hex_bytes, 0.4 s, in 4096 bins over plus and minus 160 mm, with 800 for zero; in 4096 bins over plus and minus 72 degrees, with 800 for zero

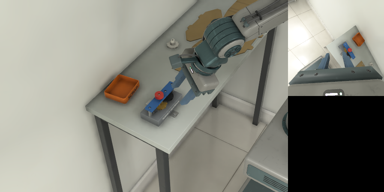R 37 744 744, -42 89 18, -36 -34 87, 42. Camera 961, -6 71 70, 100 8 0

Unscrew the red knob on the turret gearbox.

7E89C18B288B774CB69E7
